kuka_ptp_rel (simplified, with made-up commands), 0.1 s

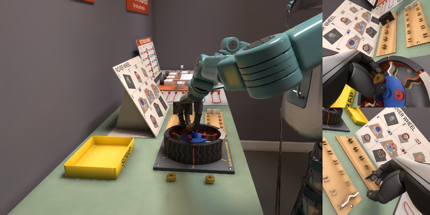R joints -12 47 19 125 57 -72 -5, 381 -374 108, 0 0 -100, 94 34 0, 24, tips 15 27 124, 24 66 125, 6 66 125. L joints 72 32 -90 107 48 -51 31, 447 25 78, 0 1 -100, -61 79 1, 28, tips 14 -25 124, 24 -68 125, 6 -67 125. Torso joints 341. Base. Camera 421 888 387, 13 -95 -27, -99 -13 -2

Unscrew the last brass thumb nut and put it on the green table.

R: PTP_REL {A1 0.02, A2 0.00, A3 -0.03, A4 0.04, A5 -0.03, A6 -0.02, A7 0.05}
L: PTP_REL {A1 1.60, A2 -0.61, A3 -1.05, A4 -3.55, A5 11.44, A6 1.73, A7 -15.80}
L: GRIP(28.4)
